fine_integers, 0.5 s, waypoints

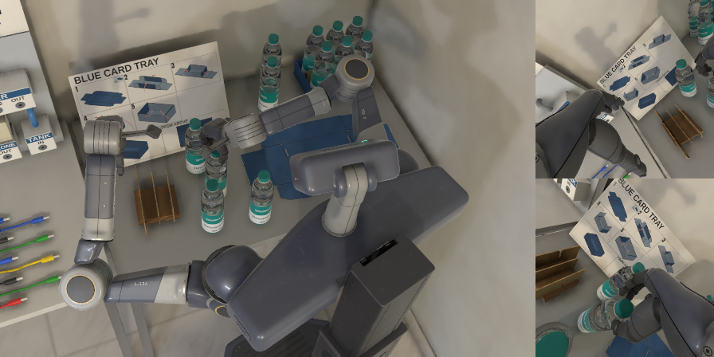R 485 -12 207, 0 0 -100, 100 1 0, 41, tips 15 19 124, 24 75 125, 6 75 125, -9 40 66, -21 39 60. L 528 230 353, 0 0 -100, -91 42 0, 96, tips 15 12 123, 21 -106 124, 4 -106 125, -13 -107 122, -28 -104 102. Base. Camera -351 547 1635, 41 -37 -84, -59 -81 7
48482,-1202,20697,22052,22345,-46,4127,1505,1852,12406,2376,7508,12523,601,7452,12488,-944,4005,6623,-2118,3906,6010,52834,22976,35283,-16862,26477,-37,9600,1504,1200,12308,2110,-10568,12423,402,-10621,12529,-1255,-10690,12154,-2815,-10437,10222,0,0,0

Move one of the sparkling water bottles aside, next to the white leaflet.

48472,-1240,20701,22058,22342,-38,3055,1510,2447,12407,2375,6849,12523,600,6903,12490,-987,3990,6610,-2138,3905,5967,52814,22964,35289,-16862,26477,-16,9600,1504,1200,12308,2111,-10568,12423,402,-10621,12530,-1255,-10690,12155,-2815,-10437,10222,1,2,1
